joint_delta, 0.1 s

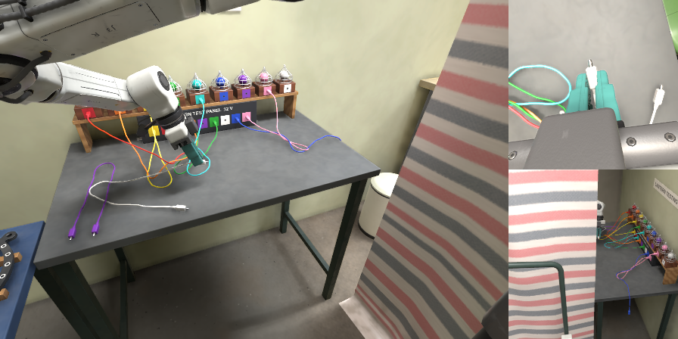R joints -85 77 123 109 -88 -59 79, 613 87 912, -7 -36 -93, -98 20 0, 11. Torso joints 554. Base. Camera -33 187 1309, 76 -33 -56, -39 -92 1

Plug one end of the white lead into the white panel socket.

R534482469526547527279489 B500500500
